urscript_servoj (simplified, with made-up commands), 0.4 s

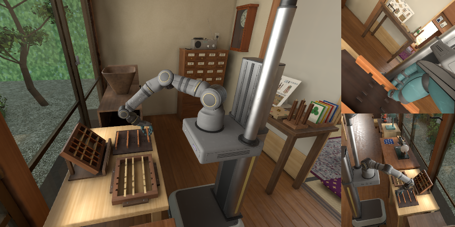R joints 47 74 33 71 134 -93 -1, 366 -219 52, -14 0 -99, -99 2 14, 7, tips 13 28 105, 18 47 105, 4 47 105. Torso joints 569. Base. Camera 424 675 649, -20 -87 -45, -98 21 2
servoj([0.8140, 1.2944, 0.5824, 1.2375, 2.3335, -1.6186, -0.0169])
rq_move(234)
set_thumb([0.013, 0.028, 0.105])
set_index([0.018, 0.047, 0.105])
set_middle([0.004, 0.047, 0.105])
set_torso([0.569])
set_base([0.000, 0.000, 0.0000])

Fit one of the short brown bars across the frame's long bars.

servoj([0.8181, 1.2785, 0.5867, 1.2482, 2.3384, -1.6276, -0.0172])
rq_move(243)
set_thumb([0.013, 0.029, 0.104])
set_index([0.017, 0.047, 0.105])
set_base([0.000, 0.000, -0.0001])
